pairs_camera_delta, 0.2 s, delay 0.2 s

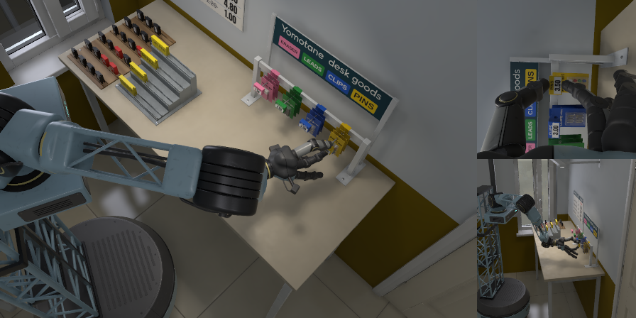R 256 -26 1260, 93 -30 21, -4 49 87, 22, tips 0 -25 176, 30 109 168, 0 20 178, -30 110 168. Base. Camera 2087, 4 -50 -86

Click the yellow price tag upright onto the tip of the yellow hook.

position x=+5 y=-3 z=+2 rotation rx=-0.3 ry=-0.3 rz=+0.2 grip=-15 thumb thumb_x=+0 thumb_y=+4 thumb_z=-1 index index_x=+0 index_y=+0 index_z=+0 middle middle_x=+0 middle_y=-4 middle_z=-1 ring ring_x=+0 ring_y=+0 ring_z=+0 | base forward=+0 left=+0 turn_left=+0.0
